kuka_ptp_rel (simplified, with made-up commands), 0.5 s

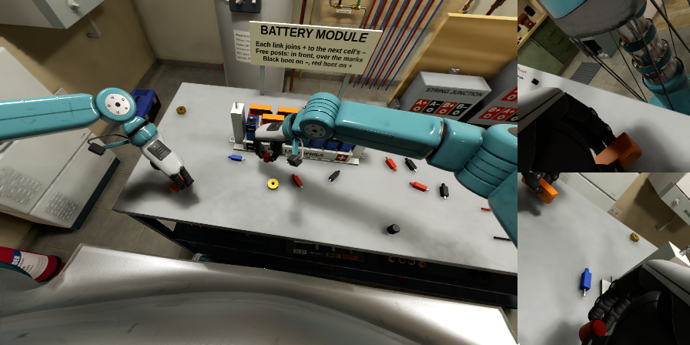R joints 75 22 -90 95 61 -48 16, 460 31 65, 0 0 -100, 46 89 0, 14, tips 15 32 124, 24 61 125, 7 61 125. L joints 78 66 -97 105 117 -64 -89, 348 261 55, 0 0 -100, 41 91 0, 15, tips 14 -32 124, 23 -61 125, 7 -61 125. Torso joints 359. Base. Camera 118 10 540, 51 7 -86, 14 -99 0

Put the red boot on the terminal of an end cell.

R: PTP_REL {A1 4.39, A2 12.06, A3 6.87, A4 -5.57, A5 40.65, A6 -12.73, A7 -60.37}
R: GRIP(0.0)
R: SET_thumb({thumb_x 0.7, thumb_y 1.9, thumb_z -1.0})
R: SET_middle({middle_x -0.4, middle_y -1.7, middle_z -0.2})
L: PTP_REL {A1 -0.02, A2 0.01, A3 0.01, A4 -0.07, A5 0.04, A6 -0.02, A7 -0.09}
L: GRIP(0.5)
